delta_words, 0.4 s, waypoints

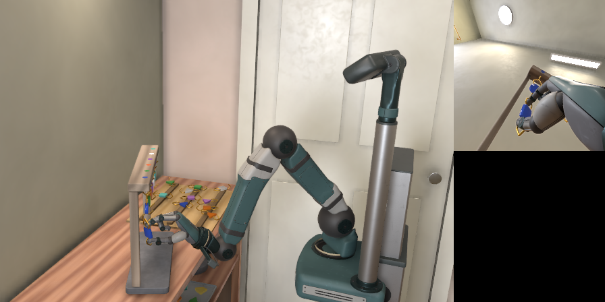R -191 630 1258, -93 12 -33, -13 -99 0, 18, tips 15 23 125, 15 70 126, 7 43 69. Base. Camera 798, 1 30 96, 100 -3 0

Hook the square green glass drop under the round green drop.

R right 8 up 4 away 3 tipaway 0 close 1t500500500i500501500m500500500 B500500500
